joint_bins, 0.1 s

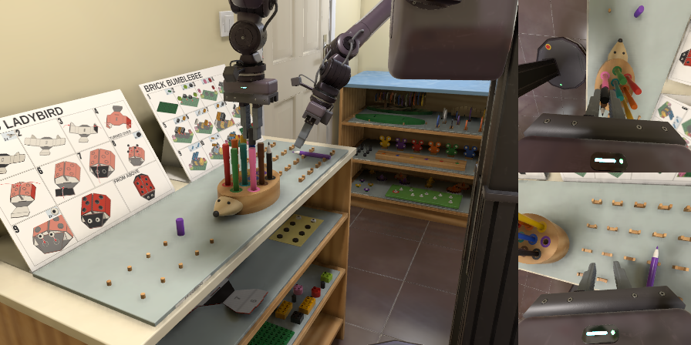R joints 66 82 -108 131 -27 -34 -68, 371 -239 93, 42 16 -89, 8 -99 -14, 32. L joints 104 16 -112 104 -70 8 76, 420 27 192, 0 0 -100, 98 -20 0, 15. Torso joints 810. Base. Camera 108 920 468, 29 -88 -36, -95 -30 -3

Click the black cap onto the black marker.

133 124 133 120 104 139 145 73 127 122 130 125 127 129 131 0 128 128 128 128
